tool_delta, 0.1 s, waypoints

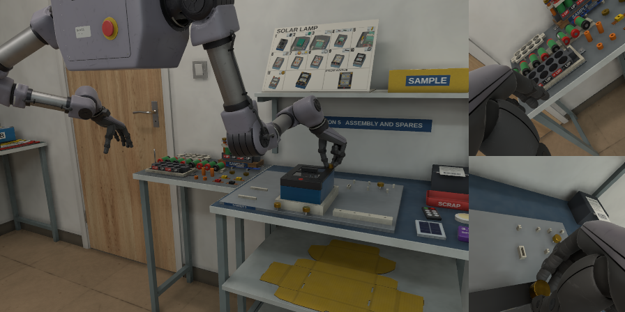R 321 321 1186, -1 100 0, 93 1 36, 13, tips 14 34 124, 22 64 125, 5 61 124, -12 42 57, -27 38 52. L -457 273 1331, 0 100 0, -48 0 -88, 96, tips 15 12 123, 26 -105 124, 5 -106 125, -16 -106 122, -40 -102 103. Base. Camera 451, -1 23 97, 100 3 0

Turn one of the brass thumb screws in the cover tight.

R503502499499500605487t504517495i499491497m500494497r500501499l500500499 L500500500500500500500t500500500 B500500500
